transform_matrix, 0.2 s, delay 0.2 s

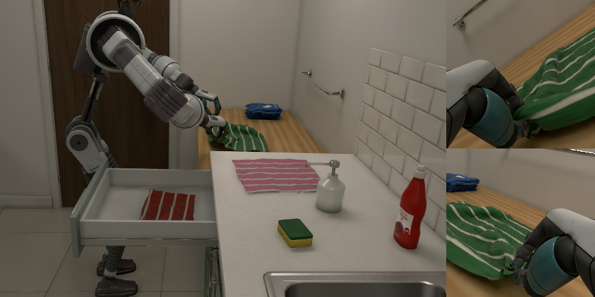R 512 -136 870, 19 40 -89, 95 14 27, 0, tips 22 50 151, 30 69 154, 6 68 153. L 586 269 874, 27 -8 -96, -93 25 -28, 0, tips 22 -50 151, 30 -70 154, 6 -68 153. Base. Camera 31 -2035 1503, 25 91 -33, 97 -25 5
right matrix: -0.236 0.953 0.191 0.512 0.904 0.143 0.404 -0.136 0.357 0.268 -0.895 0.870; gripper: 0.000; thumb: 0.022 0.050 0.151; index: 0.030 0.069 0.154; middle: 0.006 0.068 0.153
left matrix: -0.264 -0.925 0.272 0.586 -0.965 0.252 -0.075 0.269 0.001 -0.282 -0.959 0.874; gripper: 0.000; thumb: 0.022 -0.050 0.151; index: 0.030 -0.070 0.154; middle: 0.006 -0.068 0.153
base: 0.000 0.000 0.000

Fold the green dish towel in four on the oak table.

right matrix: -0.213 0.960 0.180 0.504 0.888 0.113 0.446 -0.133 0.408 0.255 -0.877 0.865; thumb: 0.022 0.055 0.149; index: 0.030 0.064 0.152; middle: 0.006 0.069 0.153
left matrix: -0.255 -0.932 0.257 0.580 -0.967 0.246 -0.068 0.274 0.000 -0.265 -0.964 0.869; thumb: 0.023 -0.056 0.149; index: 0.029 -0.065 0.152; middle: 0.006 -0.068 0.152
